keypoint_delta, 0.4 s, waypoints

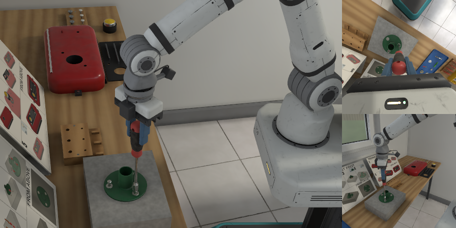R -21 789 892, 1 100 1, 73 0 -68, 31. Base. Camera 1065, 5 63 78, 100 -7 0

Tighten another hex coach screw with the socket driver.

R504496498513500466478500539 B500500500
